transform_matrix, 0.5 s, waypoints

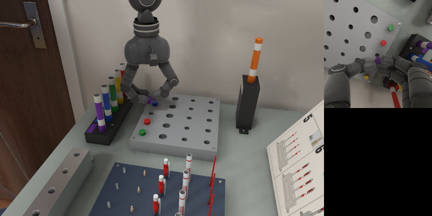R 646 21 45, 0 -1 -100, -100 -9 0, 6, tips 0 -17 159, 15 15 161, -15 8 159. Camera 633 -598 418, 6 83 -55, 100 -8 -1
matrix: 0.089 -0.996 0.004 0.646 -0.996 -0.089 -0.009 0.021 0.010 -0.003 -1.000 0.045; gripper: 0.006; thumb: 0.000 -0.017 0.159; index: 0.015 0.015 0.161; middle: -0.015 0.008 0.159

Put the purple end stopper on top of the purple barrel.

matrix: 0.090 -0.996 0.001 0.602 -0.996 -0.090 -0.009 0.001 0.009 0.000 -1.000 0.108; gripper: 0.000; thumb: 0.000 -0.013 0.157; index: 0.015 0.010 0.159
